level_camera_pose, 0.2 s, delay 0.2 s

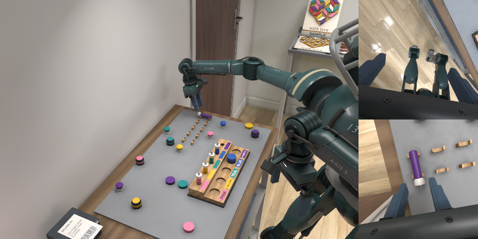R 72 843 1356, 28 95 -14, -43 0 -90, 38. L 254 626 579, 0 100 0, -28 0 96, 110. Base. Camera 913, -1 56 83, 100 3 0
R518711589528595486457500410038 L563656395500600500472500596110 B500500500

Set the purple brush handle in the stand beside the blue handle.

R518713589528595487456501410038 L563657395
